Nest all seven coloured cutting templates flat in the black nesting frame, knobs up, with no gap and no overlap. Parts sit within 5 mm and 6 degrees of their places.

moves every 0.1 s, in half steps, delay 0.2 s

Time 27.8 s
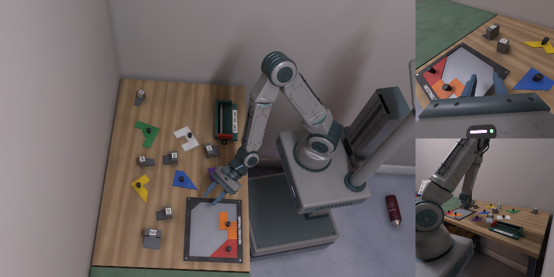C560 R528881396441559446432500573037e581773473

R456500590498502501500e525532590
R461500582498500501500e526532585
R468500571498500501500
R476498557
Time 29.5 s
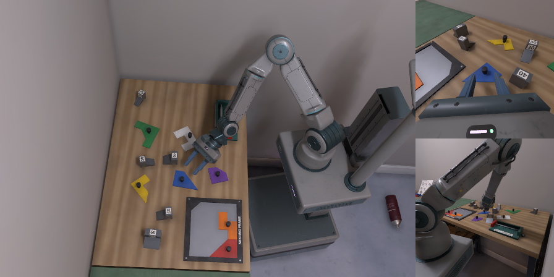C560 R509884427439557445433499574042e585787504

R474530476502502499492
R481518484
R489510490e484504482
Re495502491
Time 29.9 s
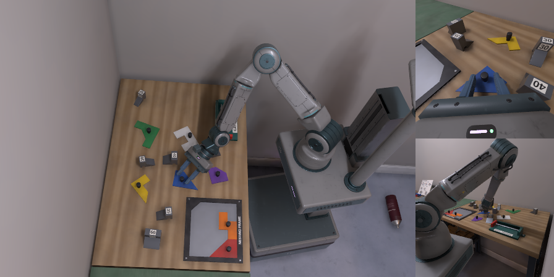C560 R502892421439558446433499574034e575793498

hold
R500500500
R500500500500500500466
hold
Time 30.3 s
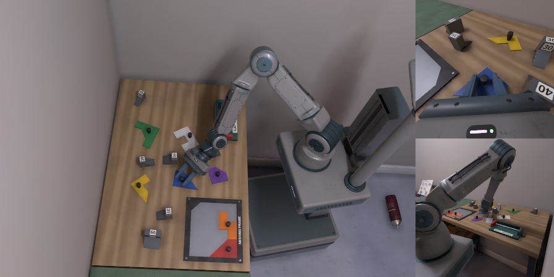C560 R501893420439558446433499574034e573793495

hold
hold
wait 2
R500482500
R501460497
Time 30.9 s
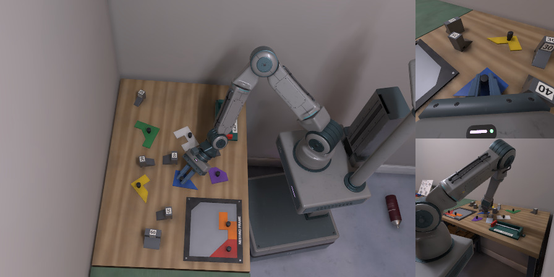C560 R501893420439558446433499574017e573793495

R506438487501510502500
R512430474501520502500
R518444456501530502500e525408379
R522466451501536502500e514424362
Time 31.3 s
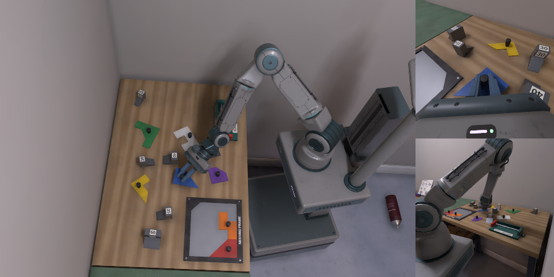C560 R502884418437558449436499577017e577787493

R525484449501538502500
R525494449502540503500
R526498451504540502500
R528500450504540502500
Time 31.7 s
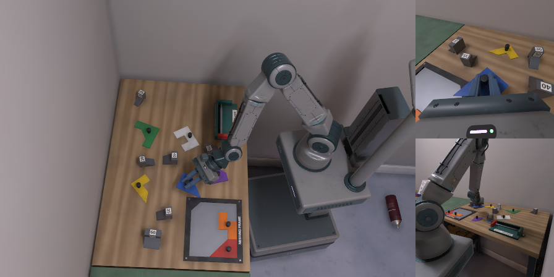C560 R506878408426557465456499590017e580772468

R530500449503538501500
R530500449501538502500
R530500449501540502500
R533500450504540502500
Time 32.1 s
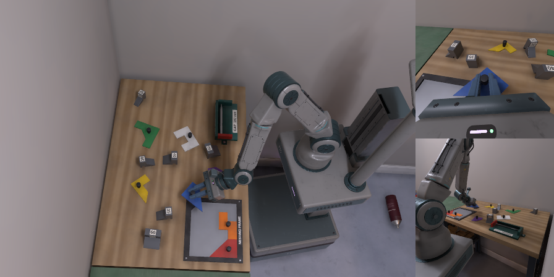C560 R512878397419557487482497598017e581769447

R533500450504538502500
R533500450501538502500
R533500450501540502500
R534498449503540501500
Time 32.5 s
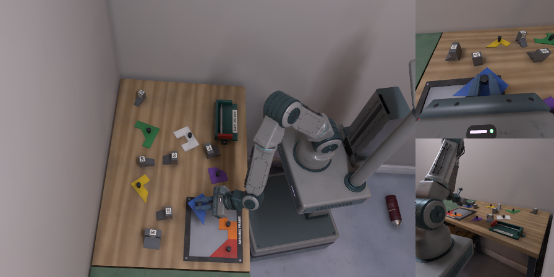C560 R520878385418555512513497599017e580774427

R537500449503538501500
R537500449501538502500
R537500449501538502500
R537502449501538502500
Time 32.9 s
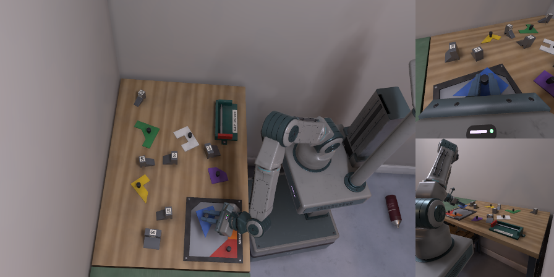C560 R526878376423555532536496593017e579779416

R538508451503536501500
R534516456503532501500
R524532467501524502500e492556453
R513544483501514502500e489552467
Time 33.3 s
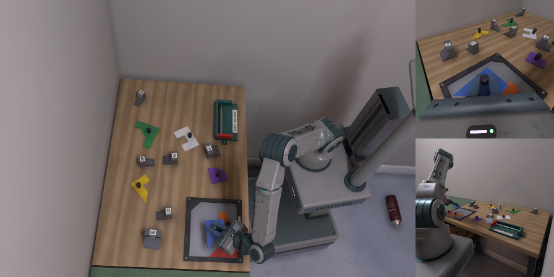C560 R534879366434555552559495580017e579788403

R506542494e489538478
R502530499
R500516500
hold
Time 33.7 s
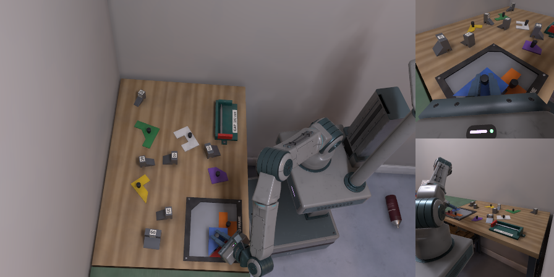C560 R536887362439554558566494575017e577798395

hold
hold
R499504503
R500510504497500499500
R500514504
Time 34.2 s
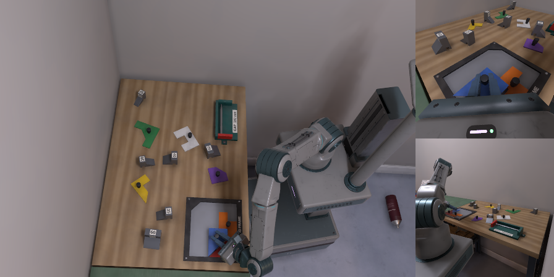C560 R536888362439554558566495575017e577800394

R498512501
R499508498
R500504496
R501504497496500500500
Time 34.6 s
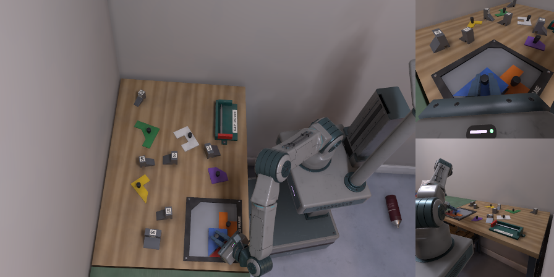C560 R536890363439555557566495575017e576800394

R501508497490500499500
R502510499487500498500
R504510500488498500500
R508508502493498500500
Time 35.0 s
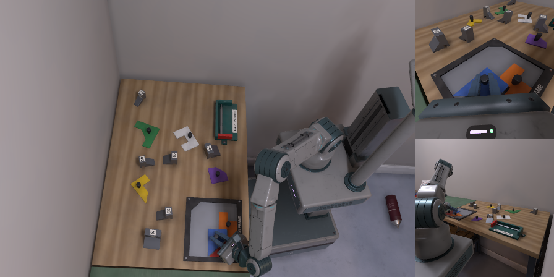C560 R536892363439556556567497575017e576801395

R510504501
hold
R504502502
hold
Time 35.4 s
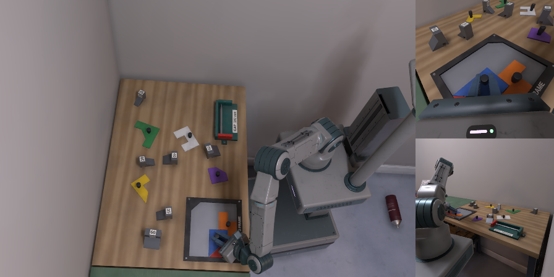C560 R537893363439559553566502575017e576799396

hold
R501504502500500500515
hold
hold
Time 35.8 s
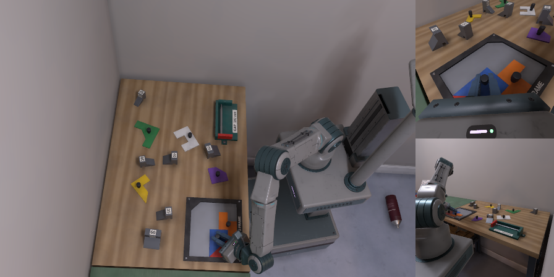C560 R537893363439559552566502575019e576799396

hold
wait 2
R500486500
R499468505499502498500
R498448527499504498500
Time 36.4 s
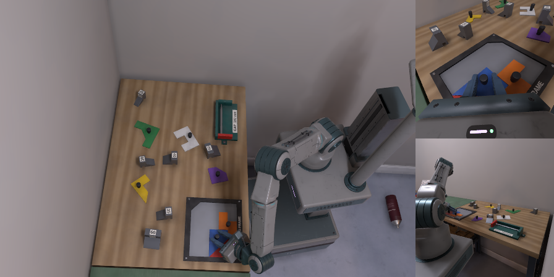C560 R538892363439559552566502575032e576798396

R498444555499506498503
R501454582500510500500
R503472597500512500500e500452561
R507486604502512499500e498460562
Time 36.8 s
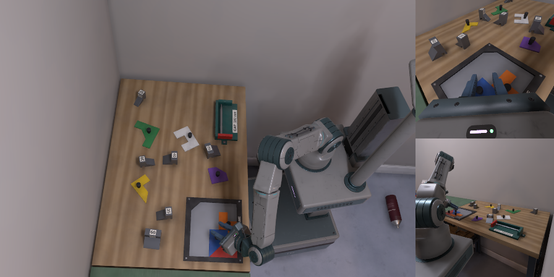C560 R537883370441560554568502573035e577791402

R511494606499514498505
R518498606499514498500
R520498605500514500500
R523498599502514499500
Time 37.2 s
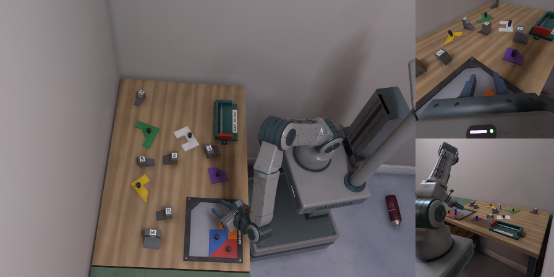C560 R539881391446560558574502567040e578782414

R524500589501512497500
R523500573501510497500e506478536
R519500559500508500503
R516500542500506500500
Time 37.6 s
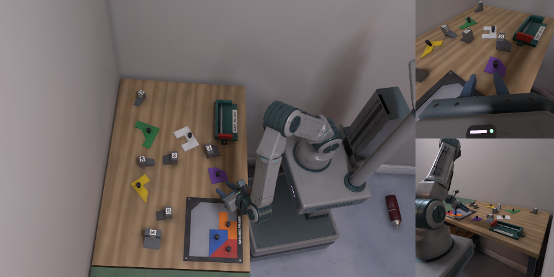C560 R544881410451561563579501561040e580775423

R512500528500506500500
R507498515
hold
hold
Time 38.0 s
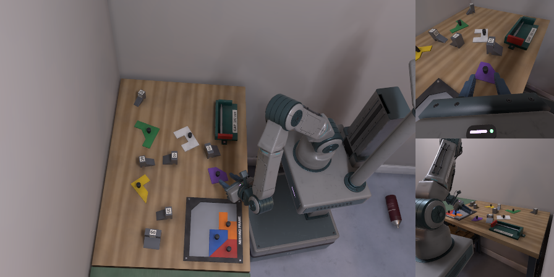C560 R547881418454561565582501557043e581772427

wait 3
R494514509
R487528517499500498500
R479542531497500499500
R475544536
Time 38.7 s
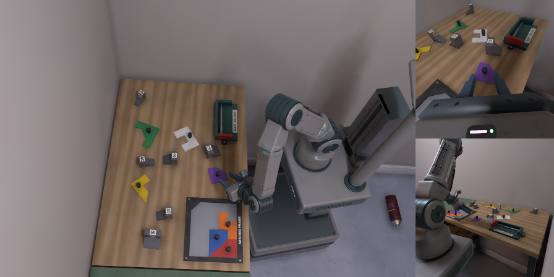C560 R546881419454561565582501557043e581773428

R475542536
R478536530499498498492
R486526523
R492516517
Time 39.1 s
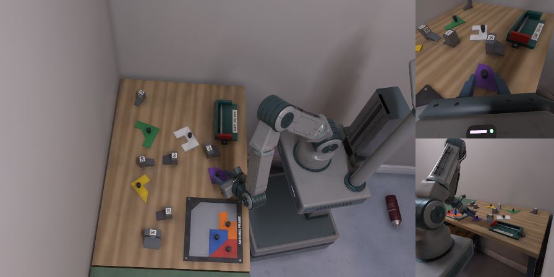C560 R541891426454561564582501557043e574778429

R495508508
hold
hold
R500500500500500500466
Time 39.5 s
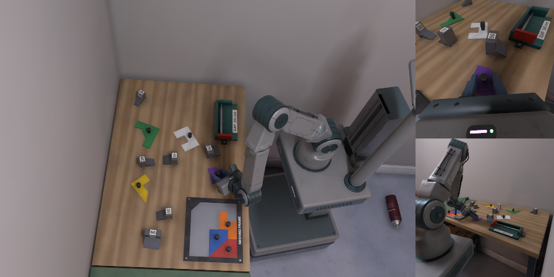C560 R539894429454562564582501558035e573779430

hold
hold
hold
hold
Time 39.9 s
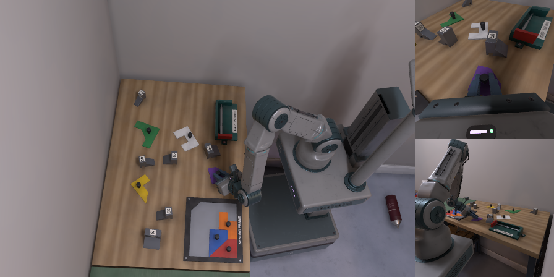C560 R539894429454562564582501558017e573779430

hold
R500482500e507488512
R499460498500498500500
R492436491500492500500
R489428481500482500500
R482442471500472500500
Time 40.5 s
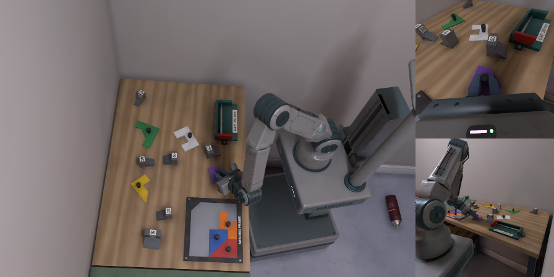C560 R539890429454562564581501558017e575777432

R479464466500464500500
R476486461500462500500
R478496460500462500500
R479498459500462500500
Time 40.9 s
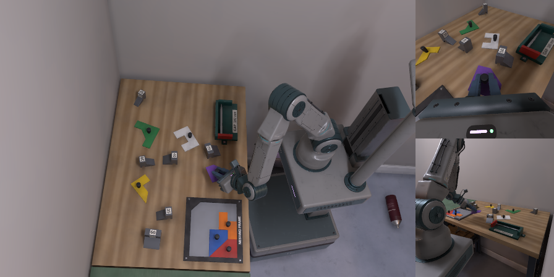C560 R535878423442562553567501574017e585767435

R479500459500462500500
R481500458498462501500
R481502458498462501500e501498513
R484500458500462500500e499498514
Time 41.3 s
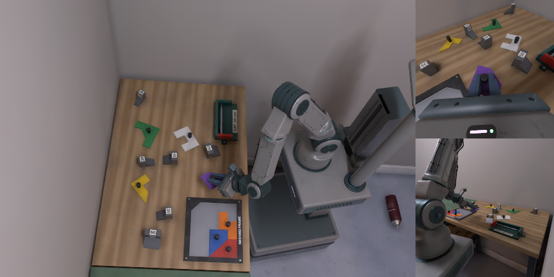C560 R532878415431561538549501587017e586767435

R486500457500462500500
R486500454500462500500
R486500454499462498500
R486500454499462498500
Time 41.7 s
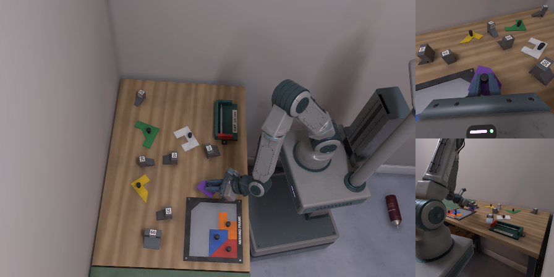C560 R528878405422561516521501598017e586766437

R488500453498462501500
R491502454498462501500
R491504454498462501500
R492512456498464501500
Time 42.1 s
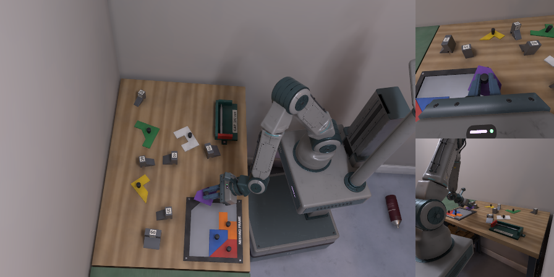C560 R525878396421561495494501600017e585766440

R494524459500466500500
R497540472500476500500
R498550485500486500500
R501546495
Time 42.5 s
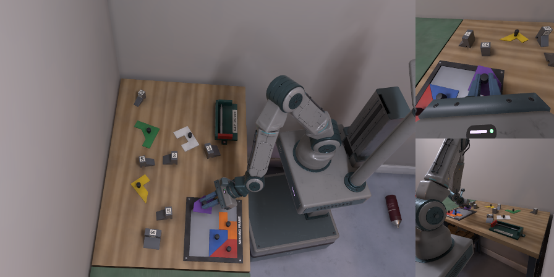C560 R523882387424561476470500595017e579771443

R501532497
R502516499
hold
R499500503
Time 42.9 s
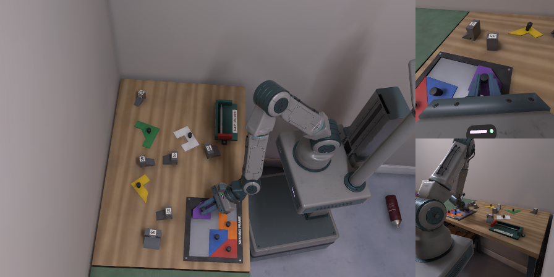C560 R523889386425561473466501594017e573776442

hold
hold
hold
R498502501
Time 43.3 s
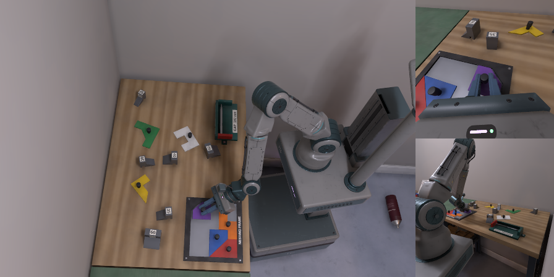C560 R523890386425561473467500594017e573777442

R494504501
R494508501501500502500
R498510501
R499508503
R498506504
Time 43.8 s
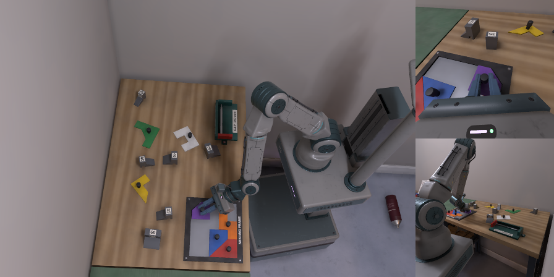C560 R522891387425561473467500594017e572778442

R496502505
R498502504
hold
R499502503
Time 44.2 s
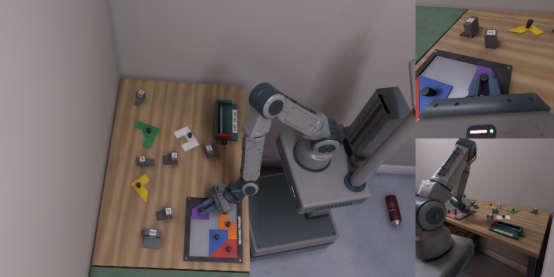C560 R522892387425560473466500594017e570779443

hold
R499500503500500500500
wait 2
R499500503500500500515
hold
R500500500
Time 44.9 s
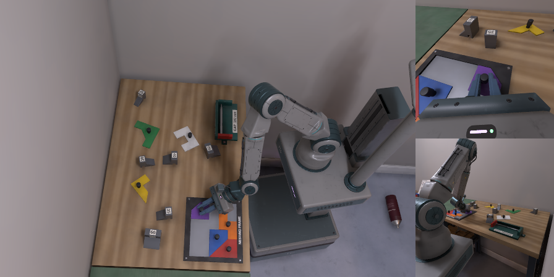C560 R522893387425560473466500594017e570779443

hold
hold
hold
R500480500
R496458500500502500500
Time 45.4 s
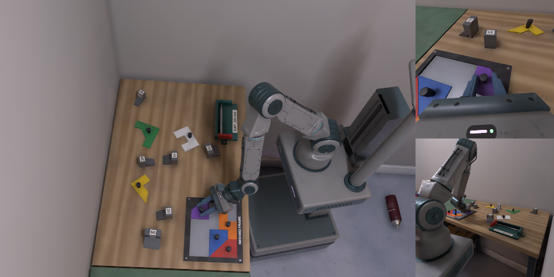C560 R522893387425560473466500594032e570780443

R478436506500512500500
R457432514500524500503
R440448518499532503500
R433470520499538503500
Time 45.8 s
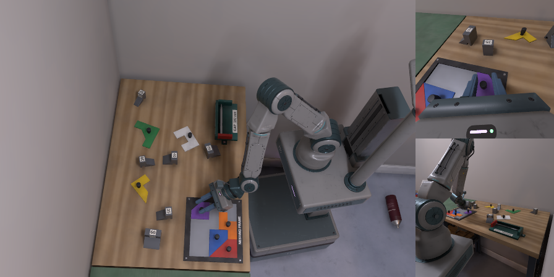C560 R517882389423560479474500597035e579771443

R428490520501540502500
R428498520501540502505
R431500521502540503500
R432500523500540504503
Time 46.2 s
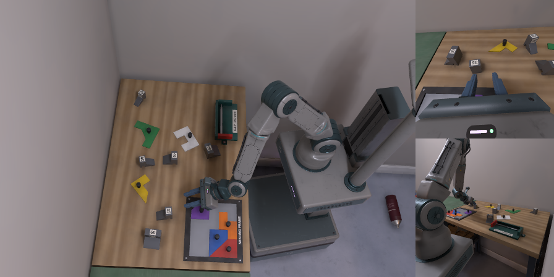C560 R504878393419559500500500600040e578773437

R432500523499540503500
R431500521499540503500
R431498521502540503500
R433500520502540503500
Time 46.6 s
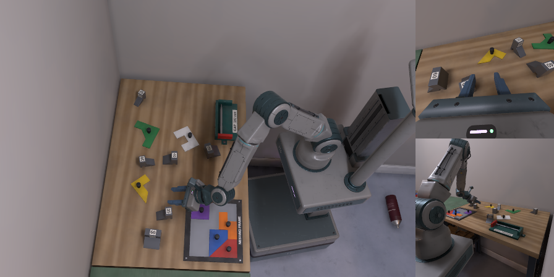C560 R489878397422558523529501596043e571780432

R437500520501540502500
R439502519501536502500
R448506515501530502500
R459510513502526503500
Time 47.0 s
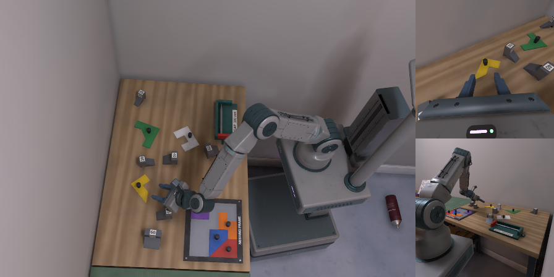C560 R478878401429557541551501586043e566788428

R472512508501518502500
R483514503501510502500
R492508502
hold
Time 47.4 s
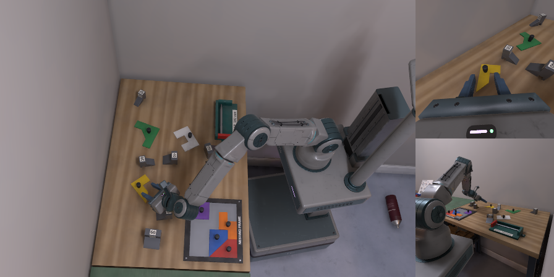C560 R470880403437557553565501576043e560800423

hold
R501500502
hold
R494506506
R487516513
